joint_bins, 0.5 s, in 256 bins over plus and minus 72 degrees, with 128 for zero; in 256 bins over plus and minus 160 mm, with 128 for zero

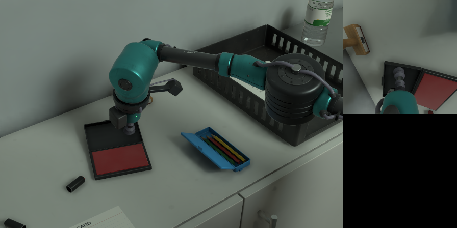R joints 131 33 -109 22 -86 79 -58, 651 -404 13, 12 -24 -96, -72 64 -26, 0. Torso joints 258. Camera 447 377 667, 12 -79 -60, -99 -16 1

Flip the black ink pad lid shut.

135 134 120 152 116 120 147 0 128
